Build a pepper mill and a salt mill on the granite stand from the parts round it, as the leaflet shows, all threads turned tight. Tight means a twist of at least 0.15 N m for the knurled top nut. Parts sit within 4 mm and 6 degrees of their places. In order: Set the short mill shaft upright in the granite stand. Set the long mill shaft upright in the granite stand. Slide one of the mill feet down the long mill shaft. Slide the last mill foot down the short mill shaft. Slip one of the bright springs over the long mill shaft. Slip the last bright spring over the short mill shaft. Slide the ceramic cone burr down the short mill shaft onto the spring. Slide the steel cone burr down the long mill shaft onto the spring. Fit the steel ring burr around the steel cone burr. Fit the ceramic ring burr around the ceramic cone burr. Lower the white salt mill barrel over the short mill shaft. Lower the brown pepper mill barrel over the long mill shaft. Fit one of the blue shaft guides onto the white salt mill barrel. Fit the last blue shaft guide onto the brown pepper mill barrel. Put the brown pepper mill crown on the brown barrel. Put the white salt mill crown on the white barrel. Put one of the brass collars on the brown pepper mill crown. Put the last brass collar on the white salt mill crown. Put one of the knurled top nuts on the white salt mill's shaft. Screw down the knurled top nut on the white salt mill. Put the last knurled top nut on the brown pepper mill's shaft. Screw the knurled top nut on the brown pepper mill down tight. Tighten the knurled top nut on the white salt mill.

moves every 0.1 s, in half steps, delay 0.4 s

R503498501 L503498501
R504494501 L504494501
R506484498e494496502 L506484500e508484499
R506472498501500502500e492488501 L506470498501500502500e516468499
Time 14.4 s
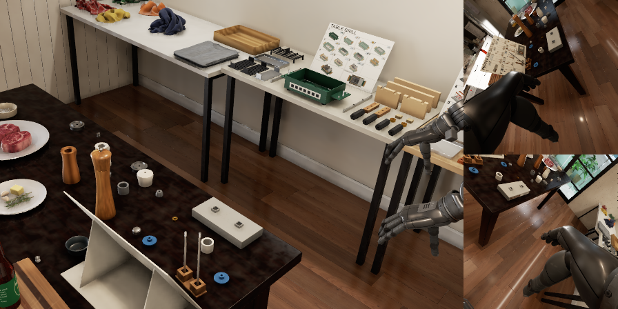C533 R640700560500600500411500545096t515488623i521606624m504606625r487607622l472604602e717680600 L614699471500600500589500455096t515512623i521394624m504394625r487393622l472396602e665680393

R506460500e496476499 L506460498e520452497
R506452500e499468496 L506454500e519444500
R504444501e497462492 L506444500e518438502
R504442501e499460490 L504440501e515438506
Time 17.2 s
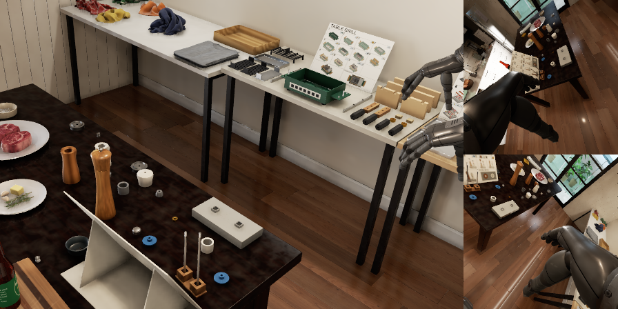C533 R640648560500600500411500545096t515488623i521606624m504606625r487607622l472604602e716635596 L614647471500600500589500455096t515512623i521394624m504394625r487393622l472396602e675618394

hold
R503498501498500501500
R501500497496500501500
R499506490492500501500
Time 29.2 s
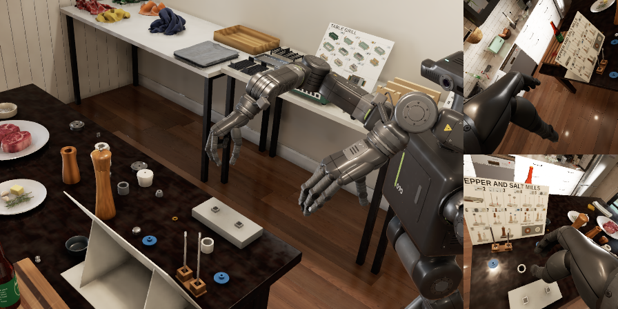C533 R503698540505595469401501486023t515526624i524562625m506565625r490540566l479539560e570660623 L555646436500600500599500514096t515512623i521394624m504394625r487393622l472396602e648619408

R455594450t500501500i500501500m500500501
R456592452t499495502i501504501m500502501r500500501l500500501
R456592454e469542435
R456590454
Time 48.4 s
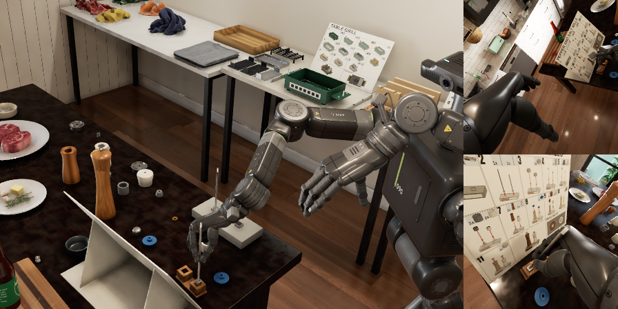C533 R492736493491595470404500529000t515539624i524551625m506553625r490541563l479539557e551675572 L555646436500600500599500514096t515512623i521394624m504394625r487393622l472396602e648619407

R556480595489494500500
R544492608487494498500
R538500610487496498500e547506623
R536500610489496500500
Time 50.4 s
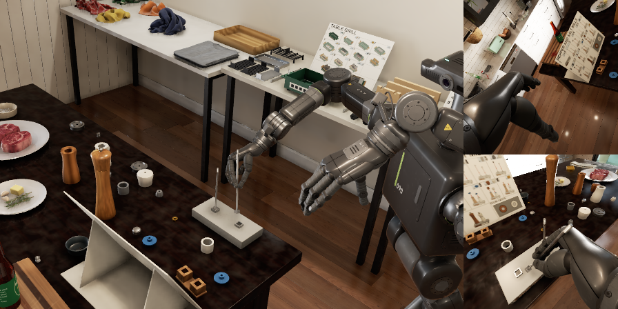C533 R517734572496581441402507516000t515539624i524551625m506553625r490541563l479539557e601678649 L555646437500600500599500514096t515512623i521394624m504394625r487393622l472396602e648619407

R499498498
R502498489503500501500
R505498479505502502500
R510496463510502503500
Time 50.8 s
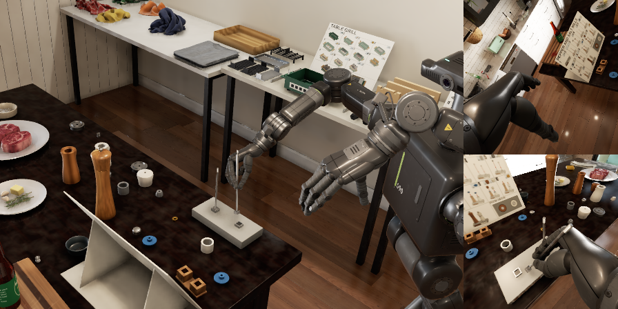C533 R517734572495581441402507517000t515539624i524551625m506553625r490541563l479539557e600678649 L555646436500600500599500514096t515512623i521394624m504394625r487393622l472396602e648619407

R513496453510504503500e467494484
R513498451510504505500e466494482
R511504458508504504500e466496482
R506510475505502502500
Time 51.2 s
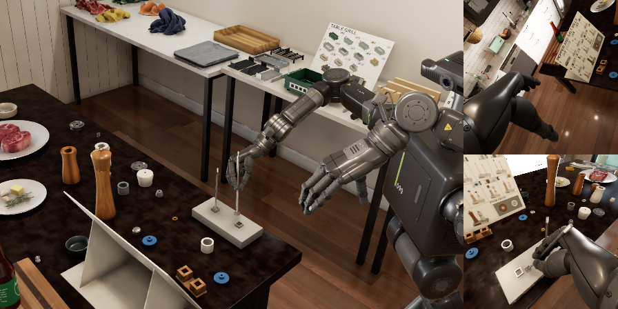C533 R518734569494583444402505518000t515539624i524551625m506553625r490541563l479539557e598678648 L555646437500600500599500514096t515512623i521394624m504394625r487393622l472396602e648619407

R503512490
R501510504
R501504510
R500498513
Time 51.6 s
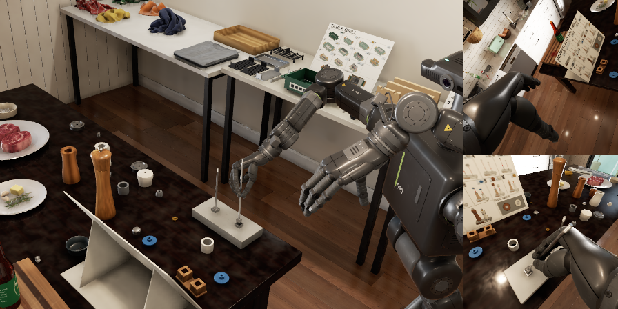C533 R520735561491585449402502520000t515539624i524551625m506553625r490541563l479539557e593677645 L555646436500600500599500514096t515512623i521394624m504394625r487393622l472396602e648619407

R500498511
R499498509
R500500506502500499500
R501498504504500501500
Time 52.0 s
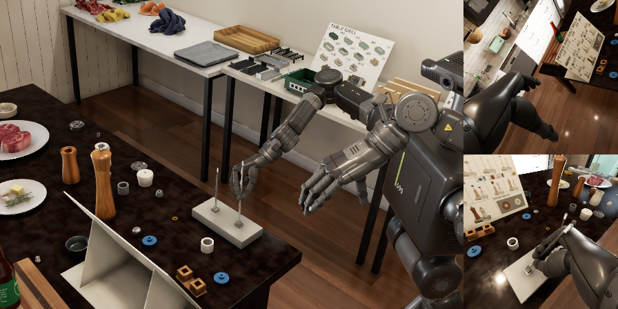C533 R520736562490585449402501520000t515539624i524551625m506553625r490541563l479539557e593678645 L555646436500600500599500514096t515512623i521394624m504394625r487393622l472396602e648618407

R499498498509500501500
R500498494513500500500
R500498489515500499500
R500498489517500500500
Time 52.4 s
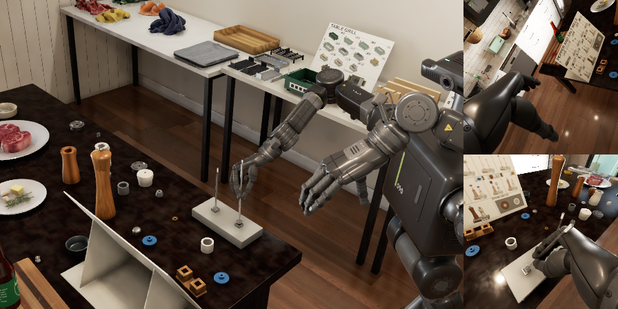C533 R520736563491586449402501520000t515539624i524551625m506552624r490541563l479539557e594678646 L555646436500600500599500514096t515512623i521394624m504394625r487393622l472396602e648618407

R500498489517500500500
R500500487519500500500
R500502483519500500500
R500502481522500501500
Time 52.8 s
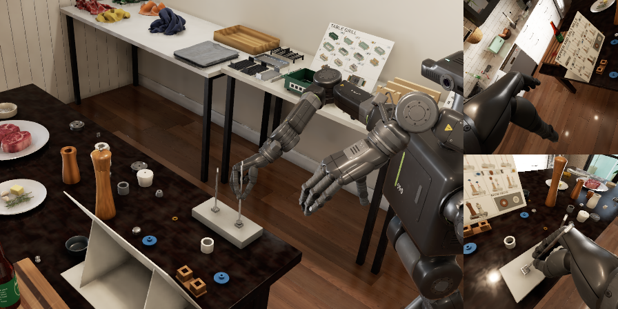C533 R520736562490590457402499520000t515539624i524552626m506552624r490541563l479539557e590677643 L555646436500600500599500514096t515512623i521394624m504394625r487393622l472396602e648618407

R500502483522500501500
R500502483520500502500e464486470
R500504483517500500500
R502504487
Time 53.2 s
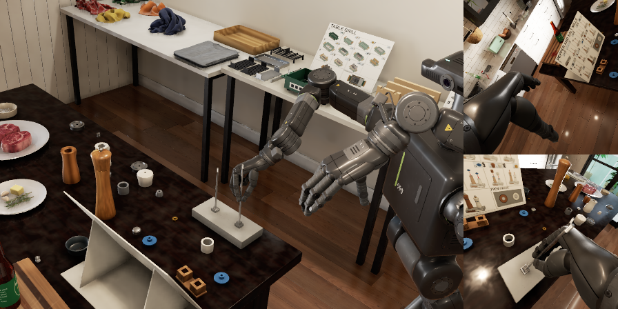C533 R520737559490595469402496520000t515539624i524552626m506552624r490541563l479539557e583675639 L555646436500600500599500514096t515512623i521394624m504394625r487393622l472396602e648618407

R501502491506500500500
hold
hold
hold
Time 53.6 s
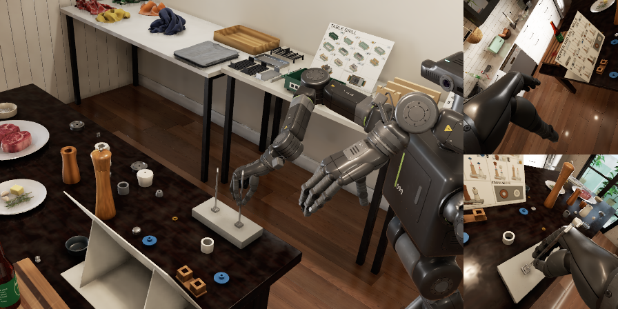C533 R520738556490597479402494519000t514539624i524552626m506552624r490541563l479539557e577673633 L555646436500600500599500514096t515512623i521394624m504394625r487393622l472396602e648619407

R500502500t501501499i499499499m500501500r500500499
Rt501496500i500505500m500506501r500500501l500500501
R500500500t501490500i501510500m500512501r500500502l500500502
Rt500489500i500513500m500513500
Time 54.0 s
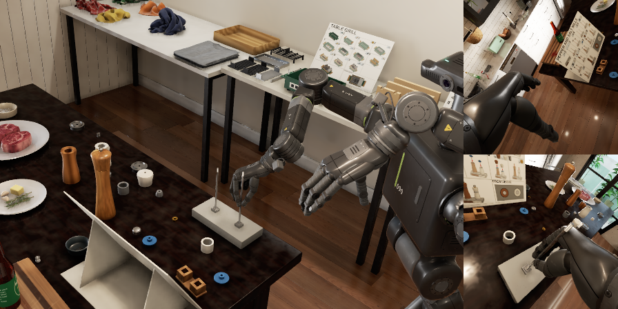C533 R520738556490598481402494519000t514539624i524552626m506552624r490541563l479539557e576673633 L555646436500600500599500514096t515512623i521394624m504394625r487393622l472396602e648619408

Rt500492500m500508500r500500502l500500502
hold
hold
hold
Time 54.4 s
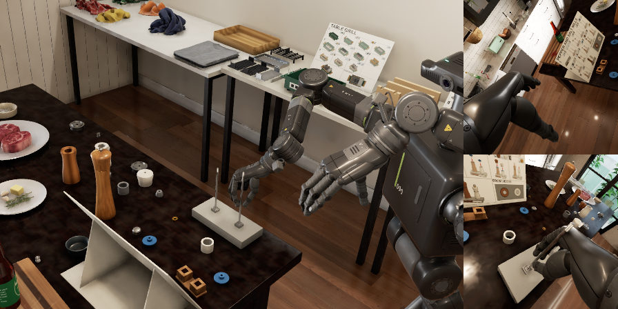C533 R520738556490598481402494519012t515533624i525559625m506561625r490541565l479539558e576674633 L555646436500600500599500514096t515512623i521394624m504394625r487393622l472396602e648619407

hold
hold
hold
hold
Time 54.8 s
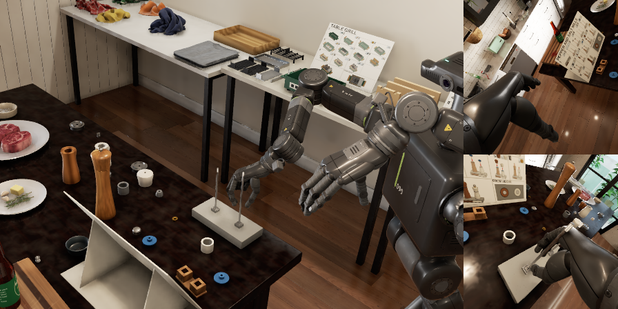C533 R520738556490598481402494519023t515527624i524566625m506566625r490541566l478539560e576673633 L555646436500600500599500514096t515512623i521394624m504394625r487393622l472396602e648619407

R499500498
hold
hold
hold
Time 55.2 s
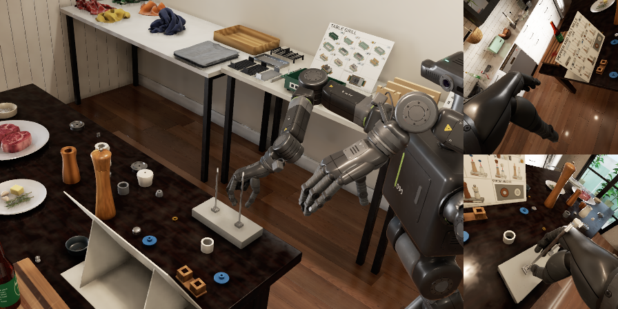C533 R520738556490598481402494519024t515527624i524566625m506566625r490541566l478539560e576673633 L555646436500600500599500514096t515512623i521394624m504394625r487393622l472396602e648619407

R503498508
R506498517
R509498531
R510498541
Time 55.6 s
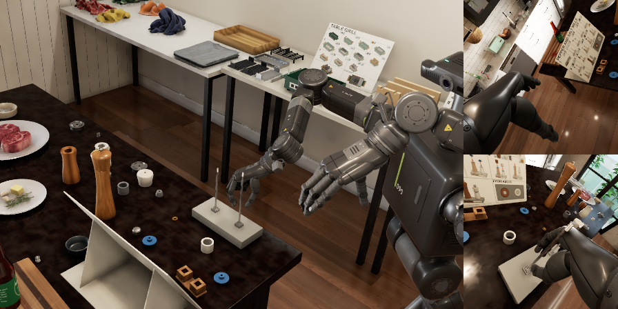C533 R520738555490598481402494519024t515527624i524566625m506566625r490541566l478539560e576674632 L555646436500600500599500514096t515512623i521394624m504394625r487393622l472396602e648619407

R516498545
R524498545
R540498543
R554498540
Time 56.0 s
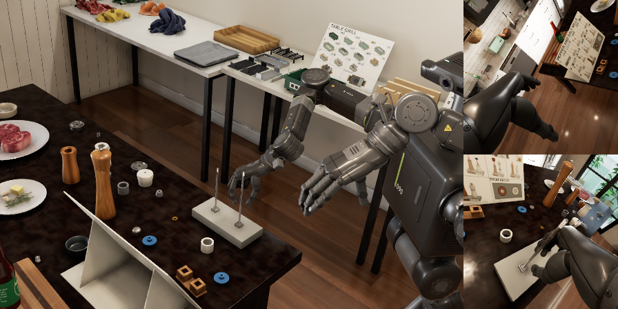C533 R521738561490598481402494519024t515527624i524566625m506566625r490541566l478539560e580674637 L555646436500600500599500514096t515512623i521394624m504394625r487393622l472396602e648619407

R555500536
R549500532
R535500522
R522498514
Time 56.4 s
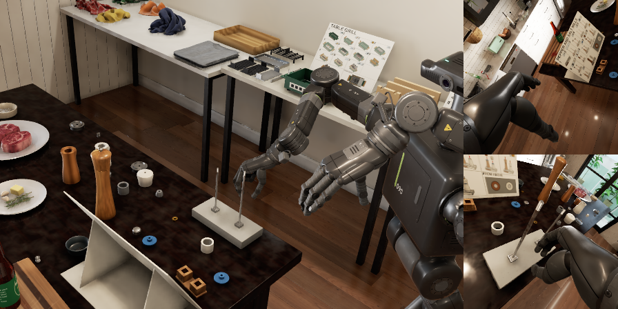C533 R528738569490598480402493519024t515527624i524566625m506566625r490541566l478539560e591676644 L555646436500600500599500514096t515512623i521394624m504394625r487393622l472396602e648619407

hold
hold
hold
hold
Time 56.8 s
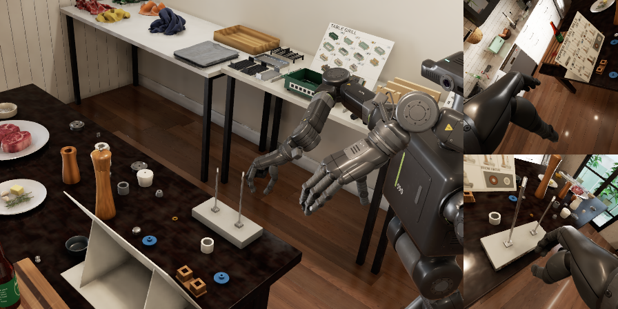C533 R536738575490598481402493519024t515527624i524566625m506566625r490541566l478539560e600678649 L555646436500600500599500514096t515512623i521394624m504394625r487393622l472396602e648619407

hold
hold
hold
B500499501
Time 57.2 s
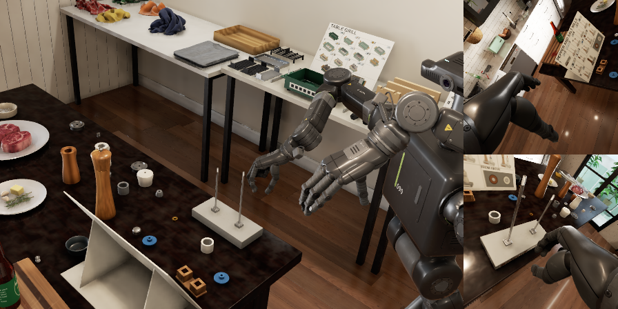C533 R536738575490598481402494519024t515527624i524566625m506566625r490541566l478539560e600678649 L555646436500600500599500514096t515512623i521394624m504394625r487393622l472396602e648619407

B501494504
B502488508
B503481513
B503474517
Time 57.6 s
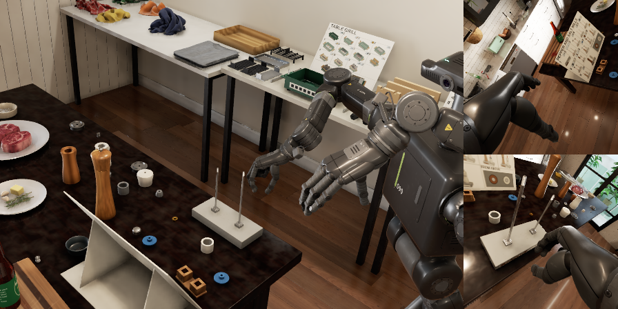C533 R536738575490598481402494519024t515527624i524566625m506566625r490541566l478539560e600678649 L555646436500600500599500514096t515512623i521394624m504394625r487393622l472396602e648619408

B504468521
B505462525
B506458529
R497500499 B507453533
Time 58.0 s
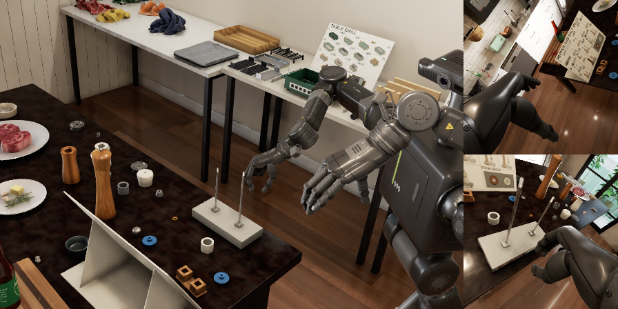C533 R533738576490598481402493516024t515527624i524566625m506566625r490541566l478539560e596678652 L556646438500600500599500517096t515512623i521394624m504394625r487393622l472396602e649619412

B508449535
B509444537
B510441539
B510438542
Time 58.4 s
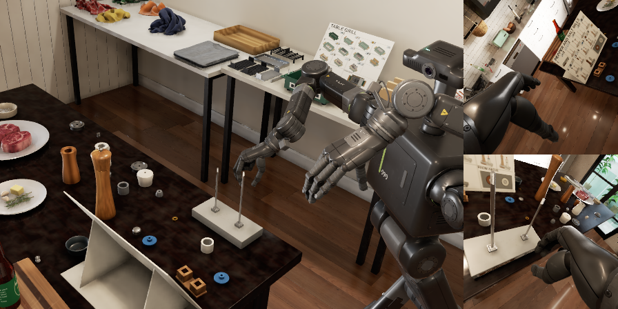C533 R524738584492598480401493509024t515527624i524566625m506566625r490541566l478539560e583678664 L558646449500600500597500524096t515512623i521394624m504394625r487393622l472396602e652619428

B510436544
B511435544
B511433546
B511433546
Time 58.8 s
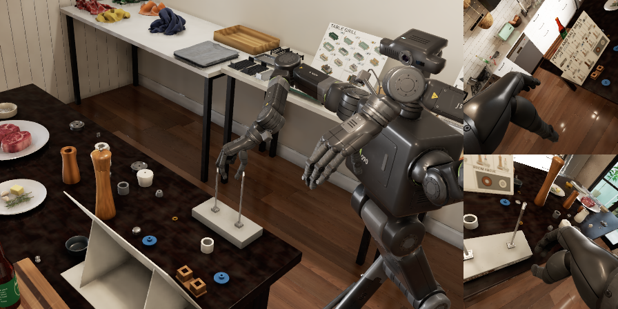C533 R508738594494598479400493496024t515527624i524566625m506566625r490541566l478539560e553678682 L558646464500600500593500537096t515512623i521394624m504394625r487393622l472396602e655619458

B511434545
B511435544
B510437543
B510440541
